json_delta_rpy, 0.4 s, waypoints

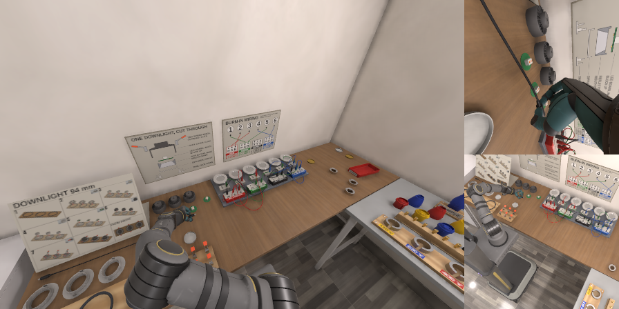R 529 114 50, 0 -55 -84, 100 0 0, 2, tips 14 28 90, 16 48 91, 6 38 53. Base. Camera 20 123 756, 75 -34 -57, -42 -91 0

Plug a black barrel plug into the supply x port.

{"arm": {"position": {"x": -26.1, "y": -45.4, "z": 66.2}, "rotation": {"roll": 6.5, "pitch": -6.7, "yaw": -6.8}, "grip": 0.00, "thumb": {"thumb_x": 2.0, "thumb_y": 10.0, "thumb_z": -4.5}, "index": {"index_x": 2.0, "index_y": -9.5, "index_z": -5.5}, "middle": {"middle_x": 0.0, "middle_y": 0.0, "middle_z": -0.1}}, "base": {"forward": 0.0, "left": 0.2, "turn_left": 0.0}}
